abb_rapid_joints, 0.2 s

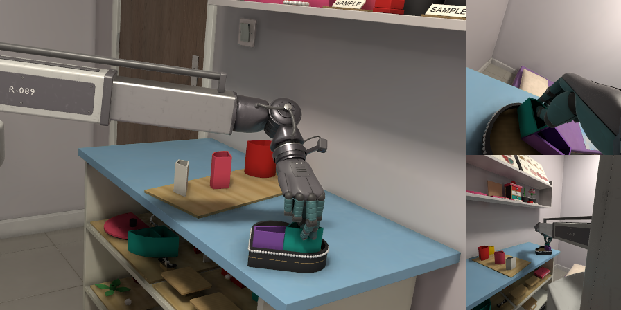R joints -10 86 213 -43 -79 85, 796 6 81, 6 -9 -99, 36 -93 11, 0, tips 16 43 121, 23 58 122, 7 54 122, -8 29 64, -17 31 57. Torso joints 615. Base. Camera 691 -989 490, -4 96 -27, 99 7 8
MoveAbsJ [-10.0,86.1,213.2,-42.8,-78.7,85.4], vmax, fine, tool0;
g_MoveTo 0.0;
Set_thumb [15.5,42.9,120.6];
Set_index [23.3,57.8,121.9];
Set_middle [6.8,54.3,122.0];
Set_ring [-7.8,28.8,64.1];
Set_little [-17.0,31.4,56.5];
Set_torso [615.2];
Set_base [0.0,0.0,0.0];

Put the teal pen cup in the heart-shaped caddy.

MoveAbsJ [-10.0,85.7,213.1,-42.8,-78.4,85.6], vmax, fine, tool0;
Set_thumb [15.9,54.1,115.9];
Set_index [22.5,52.4,120.0];
Set_middle [5.8,46.4,118.1];
Set_ring [-8.1,29.1,62.9];
Set_little [-16.6,31.4,57.3];
Set_base [0.0,-0.2,0.0];
